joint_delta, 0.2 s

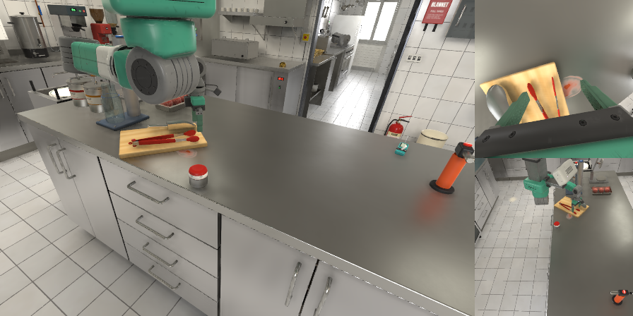R joints -121 90 99 129 -85 -84 3, 189 311 109, -1 0 -100, -20 -98 0, 100. Torso joints 287. Base. Camera -136 -548 493, 45 73 -51, 86 -50 4

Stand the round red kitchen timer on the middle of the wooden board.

R498500501502501500500500 B469482460
